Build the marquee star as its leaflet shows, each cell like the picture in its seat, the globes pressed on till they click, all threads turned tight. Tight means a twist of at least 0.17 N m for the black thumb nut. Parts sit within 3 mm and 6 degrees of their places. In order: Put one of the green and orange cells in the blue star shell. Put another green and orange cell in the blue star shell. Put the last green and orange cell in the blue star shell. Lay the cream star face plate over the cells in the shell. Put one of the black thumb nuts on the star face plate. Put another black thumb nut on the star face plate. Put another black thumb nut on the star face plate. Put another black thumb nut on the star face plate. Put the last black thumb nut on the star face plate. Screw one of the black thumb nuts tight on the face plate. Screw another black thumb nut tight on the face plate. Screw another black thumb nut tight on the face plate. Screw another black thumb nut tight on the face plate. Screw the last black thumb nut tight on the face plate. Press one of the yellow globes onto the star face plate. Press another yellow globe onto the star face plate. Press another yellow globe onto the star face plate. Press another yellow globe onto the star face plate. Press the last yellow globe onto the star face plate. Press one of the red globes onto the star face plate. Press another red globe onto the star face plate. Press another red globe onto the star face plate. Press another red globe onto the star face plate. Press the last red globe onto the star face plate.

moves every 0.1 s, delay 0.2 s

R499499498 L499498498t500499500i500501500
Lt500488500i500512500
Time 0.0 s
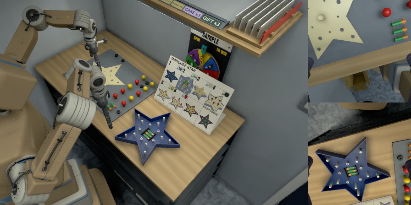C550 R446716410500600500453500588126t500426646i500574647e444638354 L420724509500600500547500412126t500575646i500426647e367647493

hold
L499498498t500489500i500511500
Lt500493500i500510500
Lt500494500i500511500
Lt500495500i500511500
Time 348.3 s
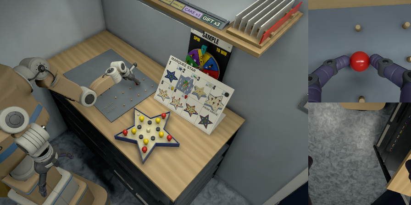C550 R419698333500600500541500591126t500426646i500574647e376626299 L475778526540584536567500426025t500521646i500479648e413730449

L499497499t500491496i500516493
L499490498t500487495i500520492
L499481494501502500500
L500476479501508500500
L501475462500514500500t500487495
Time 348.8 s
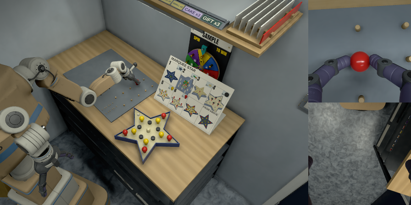C550 R419698333500600500541500591126t500426646i500574647e376626299 L475776525540584536567500426023t500520646i500481646e412731449

L502480447499521500500
L503485438500526500500
L503491433500531500500
L503495432500532500500
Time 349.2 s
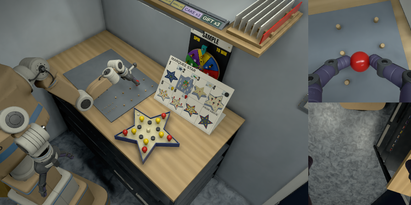C550 R419698332500600500541500591126t500426646i500574647e376626299 L476768509547584527549500413022t500520645i500481646e407735440

L504498432499532500500
L505499432499531500500
L504500436499527500500
L503500443499521500500
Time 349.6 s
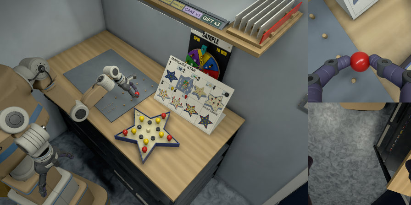C550 R419698332500600500541500591126t500426646i500574647e377626299 L478767477554584502503501400022t500520645i500481646e406735425

L502502456499514500500
L501503473500508500500
L500502488
hold
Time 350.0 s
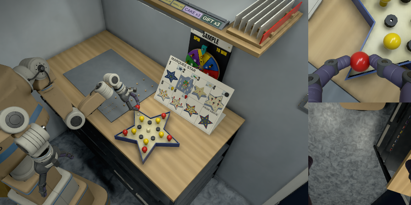C550 R419698332500600500541500591126t500426646i500574647e377626299 L479768460553584490482500402022t500520645i500481646e403735417

hold
hold
L499499500
L500501500
L499502500
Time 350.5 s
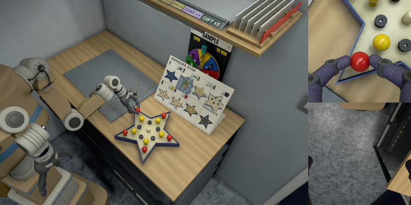C550 R419698333500600500541500591126t500426646i500574647e377626299 L479768458553584490480500402022t500520645i500481646e403735416

L499503499
L499503499
L499503499
L498502500
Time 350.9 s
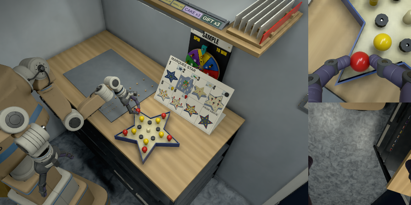C550 R419698333500600500541500591126t500426646i500574647e377626299 L480770458553584489480500402022t500520645i500481646e403734415

hold
hold
hold
L499501499t500477489i500533483
